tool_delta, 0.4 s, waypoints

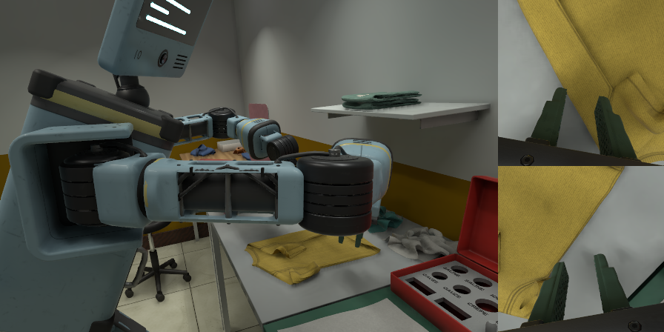R 213 384 713, -6 98 20, 89 14 -43, 29. L 111 381 892, 16 99 4, -39 9 -91, 31. Base. Camera 466, -2 24 97, 100 10 0

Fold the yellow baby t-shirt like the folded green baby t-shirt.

R555540520489493546496 L481581489479510545503 B500500500
